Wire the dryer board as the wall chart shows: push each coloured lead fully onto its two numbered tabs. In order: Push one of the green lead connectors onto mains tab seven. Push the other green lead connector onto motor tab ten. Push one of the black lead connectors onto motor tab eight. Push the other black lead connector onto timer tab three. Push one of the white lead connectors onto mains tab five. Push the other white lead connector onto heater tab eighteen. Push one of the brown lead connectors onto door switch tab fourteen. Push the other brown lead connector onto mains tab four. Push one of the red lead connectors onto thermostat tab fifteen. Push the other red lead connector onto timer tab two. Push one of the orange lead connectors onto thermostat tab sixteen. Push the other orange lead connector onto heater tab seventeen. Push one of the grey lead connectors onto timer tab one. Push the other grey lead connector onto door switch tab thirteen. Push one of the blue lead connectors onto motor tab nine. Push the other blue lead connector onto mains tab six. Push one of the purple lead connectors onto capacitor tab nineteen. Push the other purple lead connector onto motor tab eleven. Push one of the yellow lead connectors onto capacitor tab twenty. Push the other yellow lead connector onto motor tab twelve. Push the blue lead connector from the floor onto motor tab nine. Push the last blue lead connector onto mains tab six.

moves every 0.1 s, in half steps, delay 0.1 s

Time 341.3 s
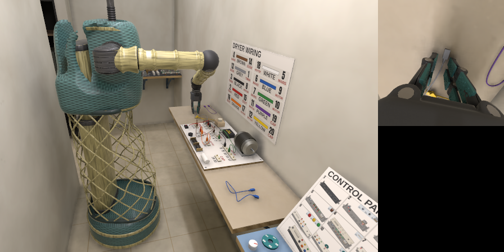C526 R525679681501600494599500511026e535563580

R500504500498500499490
hold
R500504500500500500497
hold
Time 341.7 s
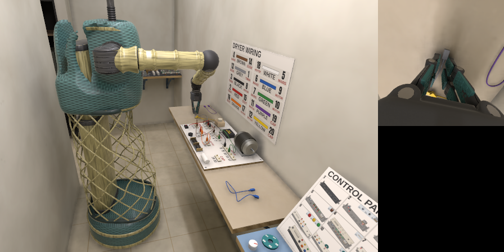C526 R525679681501600494599500511015e535563580

R501504498500500500497
hold
hold
hold
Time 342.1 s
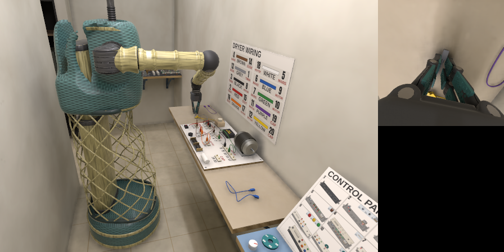C526 R525679681501600494599500511011e535563580

R502492494496500498500
R504478486494498499500
R506454476492494499500
R511430465490490498500e504448476
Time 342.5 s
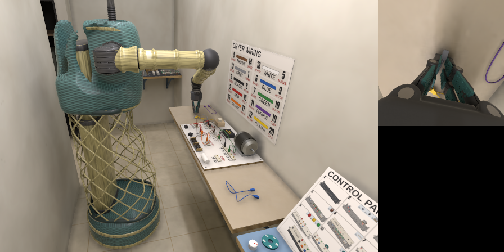C526 R525676679501600492599500512011e535561579

R515406454486488498500e502432475
R516390444481486498500e499418471
R516384428477486497500
R511390413476488494500
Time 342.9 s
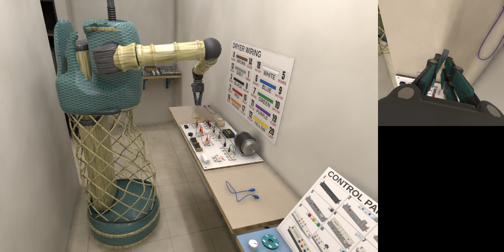C526 R529656668504598481598500521011e536547573

R507404398475494493500
R501420385472496494500
R496428377472498494500
R493432373470500494500
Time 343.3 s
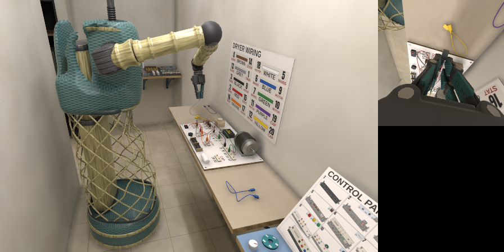C526 R530636645511593465596499527011e534527562

R492434371470502494500
R493442373470502494500e477438447
R492472381466500492500e484460471
R493514395465500491500
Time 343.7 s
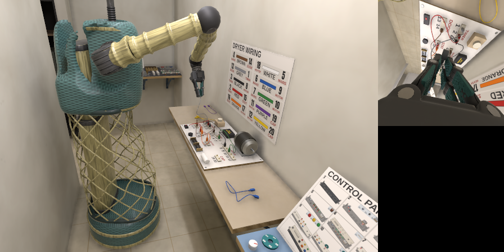C526 R528623618515583447596499527011e529511549

R493570445470502494500
R494614493476502496500
R495636517480500496500
R494630524485500496500e523606595
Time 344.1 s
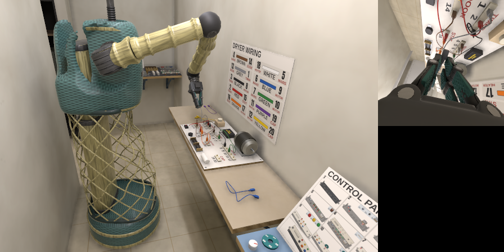C526 R527641608518570431597501526011e531516558

R489608526491500496500e514598578
R488584528494498498500e507576560
R492558525
R495534517
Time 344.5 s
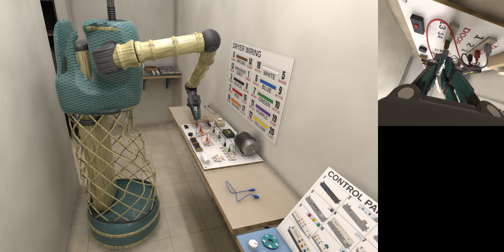C526 R525662614520564426597501526011e534536575

R499516508
hold
hold
hold
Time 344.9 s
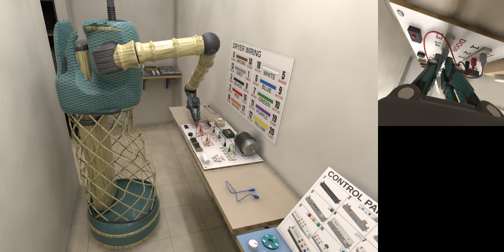C526 R525665615520564426596500526011e534541578

R499506497
R501512494
R499512497
R498508504
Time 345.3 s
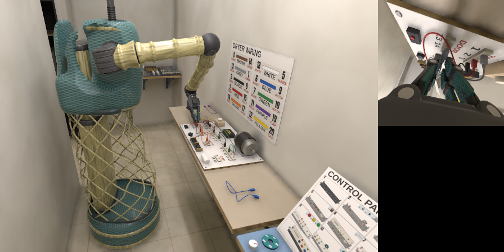C526 R525667615520565426596500527011e534541578

R498506506501500498500
R498504506
R497502507
R497500512
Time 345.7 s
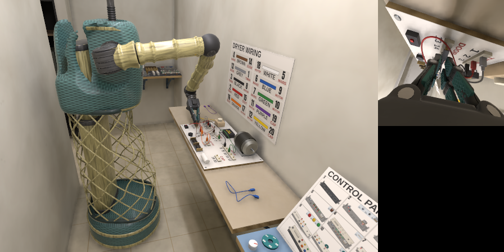C526 R525668615521564426596499526011e534542579

R496498514
R496500515
R496500514
R496502514
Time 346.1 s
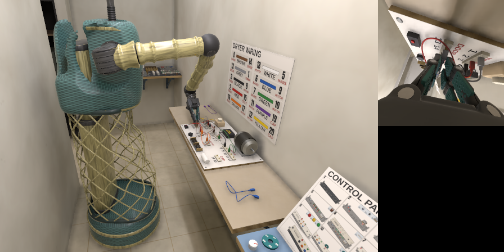C526 R524667617521564426596499526012e534542580

R497502512
R495502511
hold
hold
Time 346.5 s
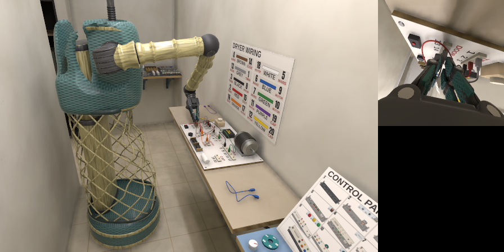C526 R524667619521564426596499526012e534543581

hold
hold
hold
R499502502502500501494
R499502502502500501494
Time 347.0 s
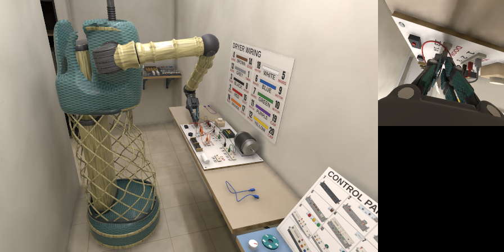C526 R524667619521564426596499526011e534543582

R499502502502500501494
hold
hold
R499506502
R499510502
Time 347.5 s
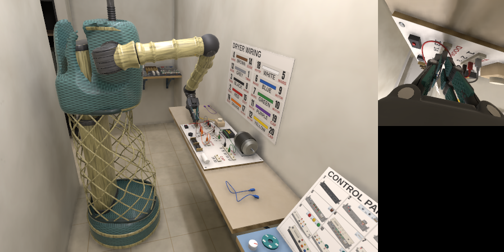C526 R524667619521564426596499526011e534543581

R500514500
R500518500
R500520500
R501520498
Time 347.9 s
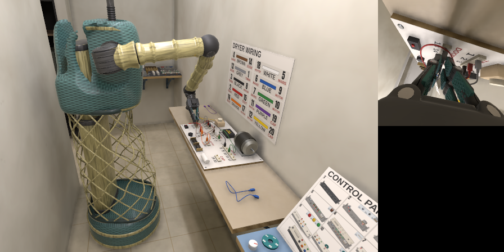C526 R524669619521564426596499526011e534544582

R501524498
R502500501500500500500
R502498501501500503500
hold
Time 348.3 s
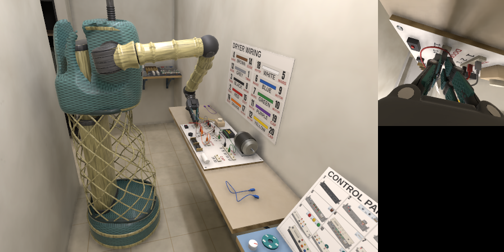C526 R524669619521564426596499527011e534544582

hold
R500500500501500498500
hold
R499500502
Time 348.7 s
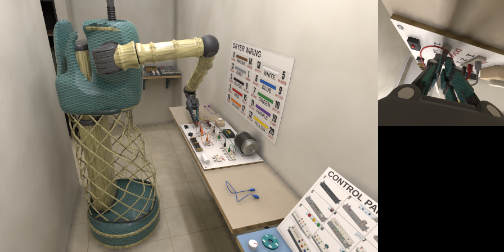C526 R524669619520564426596500526011e534544582

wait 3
R499498502
hold
hold
R499496502500500500515
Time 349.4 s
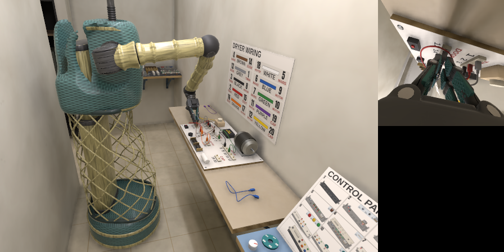C526 R524669619520564426596500526011e534544582

hold
hold
hold
R500494500
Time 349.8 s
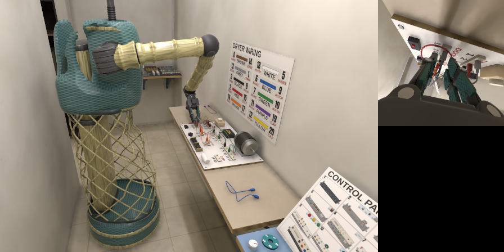C526 R523668619521564426596499526026e534544582

R498484504
R496472509
R496464515
R496470514
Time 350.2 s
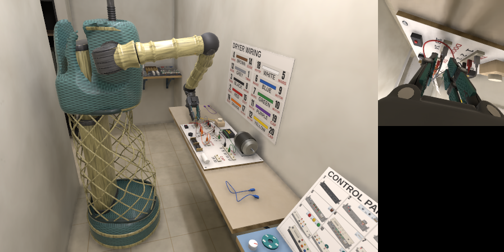C526 R523664620521564426596499526026e533541582

R499486508
hold
R500500500
hold
R501500494509500504503
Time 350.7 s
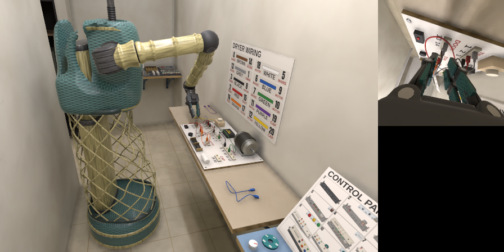C526 R523661622520564426596500526026e533538582

R504502485523500508503
R508504471535502511500
R509506465539502510500
R509510463539500510500
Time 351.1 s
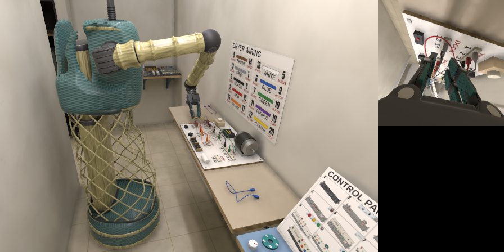C526 R524661619517575436597500526029e535536569

R508514466538500512500
R508514471538500512500
R507514475539500510500
R505520483529500508500e493528404
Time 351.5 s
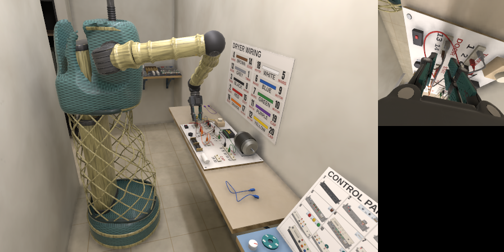C526 R526664612510591461597500526029e536536542

R501532492514500504500
R499540502
R500538504
R497528507
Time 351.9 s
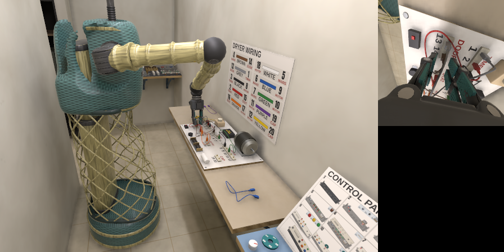C526 R526670609507596473597500526029e535542530

R496512515
R493504525502500501497
R489500535500500500509
R489500536
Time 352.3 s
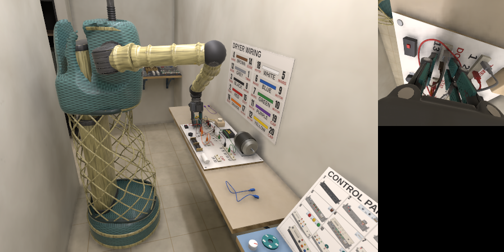C526 R525674612507596474597500526029e536545534

R490500533
R494494524
R497484512496500498500
R498476504493500497497
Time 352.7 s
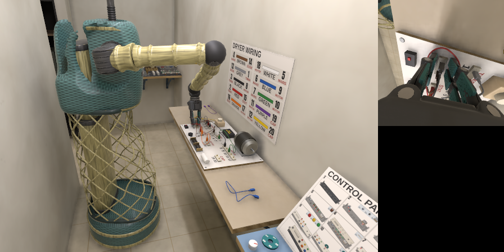C526 R523674619507596473597500526028e537546540

R499474497490500498500
R503478493492500499500
R504486491
R501496492
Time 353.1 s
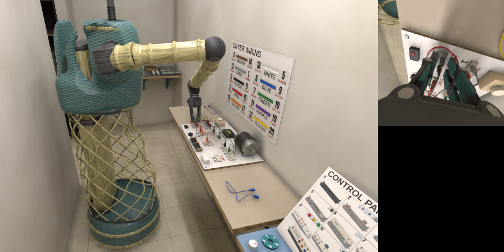C526 R523669619508594467597500526025e537542544

R500500496
hold
hold
R500506500500500500495
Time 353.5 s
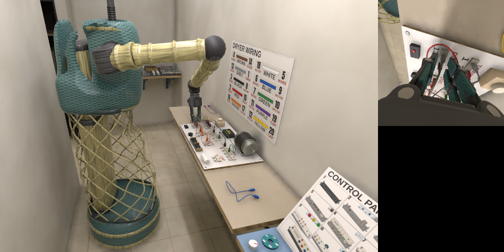C526 R524668618508594467597500526025e537541543

R501510498500500500488
R501508498
hold
hold
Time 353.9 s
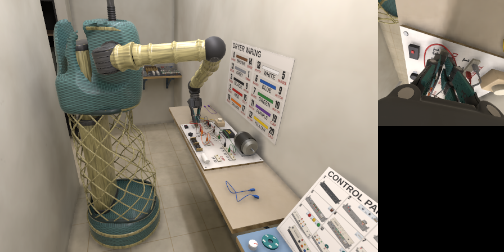C526 R524670618508594467597500526013e537542543

R499500502500500500487
hold
hold
hold
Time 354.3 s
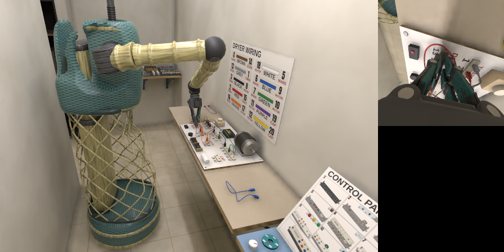C526 R524670618508594467597501526011e537542543

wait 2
R500502500
R500506500
R500512500
R500516500
R500518500e502520501
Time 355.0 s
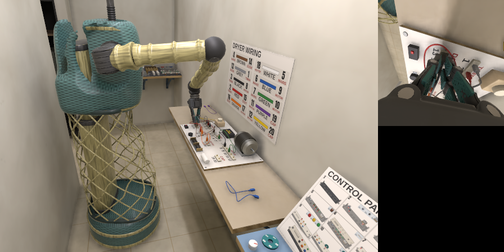C526 R524670618509594467597500526011e537542543

R500524500
R500500500
hold
hold
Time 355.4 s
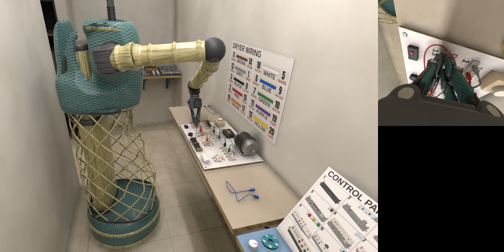C526 R524671618508594467597500526011e537543543

hold
hold
hold
hold
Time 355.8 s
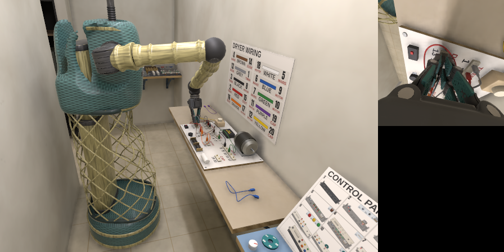C526 R524671618508594467597500526011e537543543

R498498499
hold
hold
R498496499
hold
hold
R498494499
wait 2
R498500499500500500500
hold
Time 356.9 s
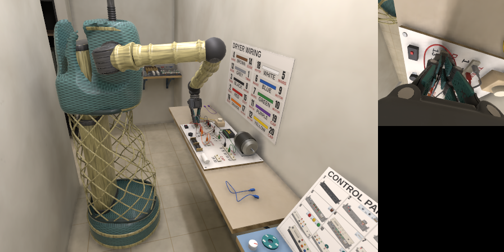C526 R524671618509594468597500526011e537543543

hold
hold
R500500500500500500500
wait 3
R500500500500500500515
hold
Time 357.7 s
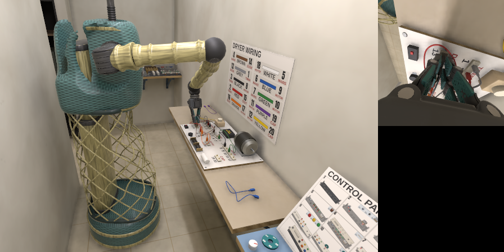C526 R524671618509594468597500526011e537543542

hold
hold
R498496504
R495484511498500499500
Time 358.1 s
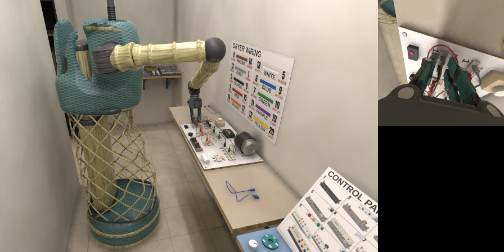C526 R524671618509594468597500526026e537543542

R492470523
R489448541502500501500
R484428552507502503500
R489408541519504506500
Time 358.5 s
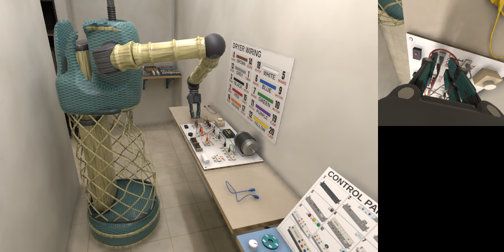C526 R522662624508595469597500526026e537539546

R499404508527510507500
R518436449522520505500e479478371
R534474401514530504500
R545500376507534503500
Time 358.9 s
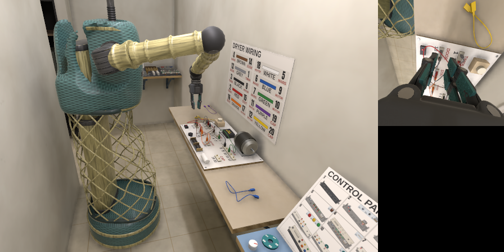C526 R524646620503598482599500515026e533530530

R546508372504532502500
R542510372502532501500e455508376
R541508374500532500500e450510378
R543508375500532500500
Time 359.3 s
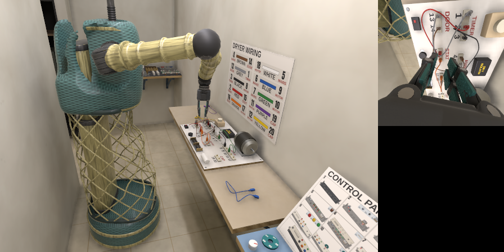C526 R534647593498599486600501490026e525531500

R545508376501530498500
R545506376501530498500
R543506375501532498500e434516404
R543508375500532500500
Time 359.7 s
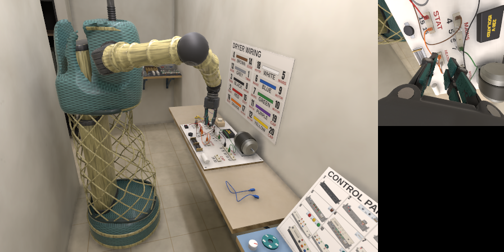C526 R543649565496599488595500468026e511533476

R544510373500532500500
R545508376501532498500
R544506377501530498500
R542504377501530498500e438520441
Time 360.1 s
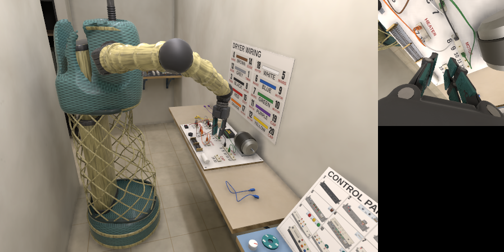C526 R552651538493599491584501446026e497536458

R543506375501532498500
R543508375499532497500
R546506378499532497500
R546506378501532498500
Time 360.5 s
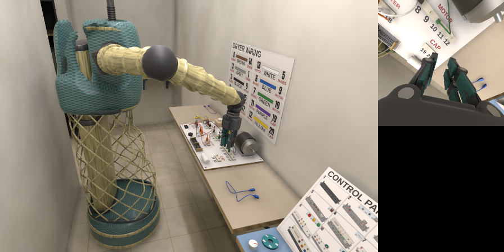C526 R562653510492599494569501427026e484540447

R543506379501530498500
R543508375499530497500
R545508376499532497500e480518485
R544514377499534497500e489522491
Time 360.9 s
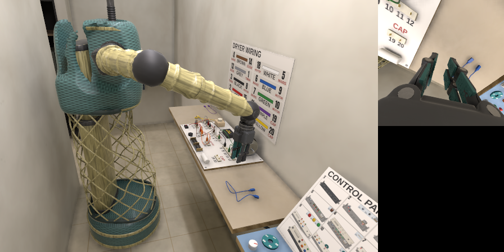C526 R571655482492600497550501413026e477543442

R541526389499534497500e501522498
R529552421499532497500e513526506
R517568460497528497500e522532509
R507560488496518498500e518526510
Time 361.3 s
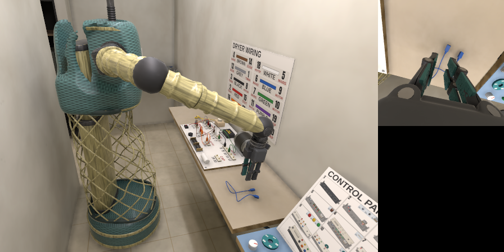C526 R578663461492600499527501404026e478549441

R502538501499510497500e516510509
R499518506e506508502
hold
hold
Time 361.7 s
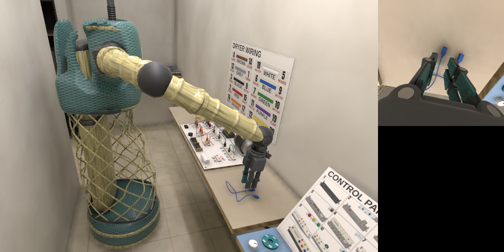C526 R579670460493600499520500402026e480552443

hold
hold
hold
R498496504
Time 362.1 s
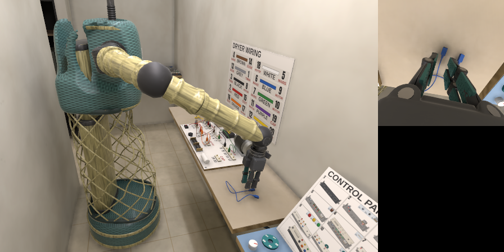C526 R579671460493600499520500402026e480553443

hold
hold
R499500502
R497510501499502502500
R495520502499504502500
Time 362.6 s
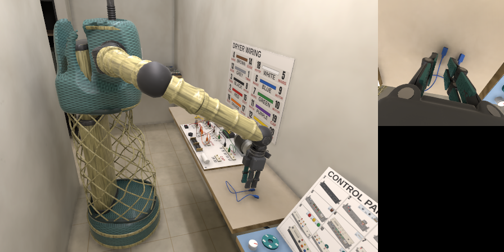C526 R579670461493600499520500402026e480553443

R495524502500506500500
R495526502
R495524502
R498522504
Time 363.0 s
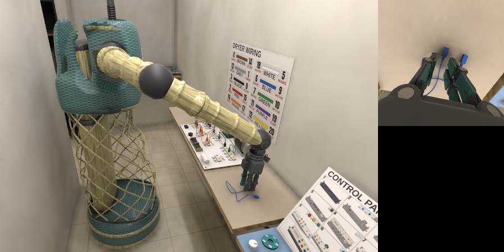C526 R578676461492600499517500401026e481554443

R501516503
R499510502
hold
hold
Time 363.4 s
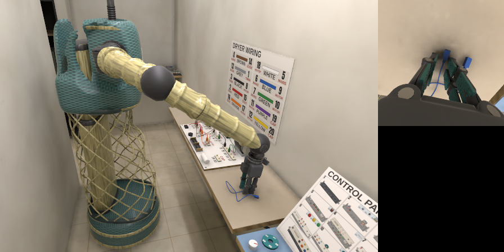C526 R578679461493600499517500401026e483556444

R500504500500502500500
R500502500500502500487
hold
hold
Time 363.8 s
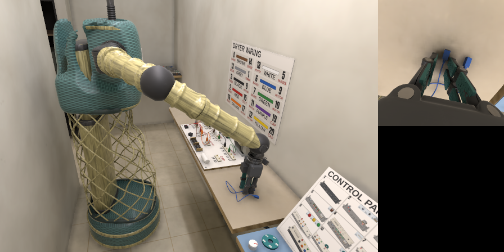C526 R578679461493600499516500401025e482556444

R498502504
R498502504500500500496
hold
hold
